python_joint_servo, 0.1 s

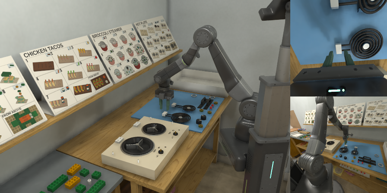R joints -60 44 83 0 53 91, 376 422 76, 0 0 -100, -51 -86 0, 35. Torso joints 454. Base. Camera -1192 588 830, 92 -3 -39, -4 -100 -3
arm.servo_j([-1.051, 0.772, 1.444, 0.003, 0.923, 1.587])
arm.gripper.move(0.035)
torso.move(0.454)
base.move(0.000, 0.000, 0.000)

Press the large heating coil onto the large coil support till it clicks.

arm.servo_j([-1.050, 0.782, 1.446, 0.003, 0.912, 1.586])
